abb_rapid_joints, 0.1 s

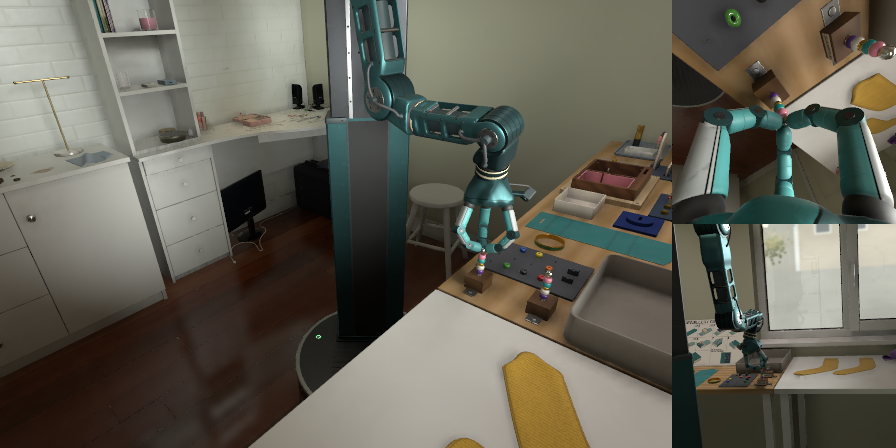R joints -43 5 86 16 -101 59, 333 220 82, 34 -9 -94, 91 -23 35, 8, tips 0 -11 136, 11 6 136, -11 6 136. Torso joints 837. Base. Camera 1019 -12 501, -89 -7 -45, -6 100 -5
MoveAbsJ [-43.1,5.2,85.6,16.5,-101.2,59.1], vmax, fine, tool0;
g_MoveTo 7.7;
Set_thumb [0.0,-11.4,135.8];
Set_index [11.2,6.5,136.2];
Set_middle [-10.5,6.1,136.2];
Set_torso [836.7];
Set_base [0.0,0.0,0.0];

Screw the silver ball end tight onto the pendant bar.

MoveAbsJ [-43.3,6.2,83.7,19.8,-91.6,85.2], vmax, fine, tool0;
g_MoveTo 0.0;
Set_thumb [0.0,-5.9,132.7];
Set_index [3.7,2.2,130.9];
Set_middle [-3.6,2.1,131.4];
Set_base [0.1,0.0,0.0];
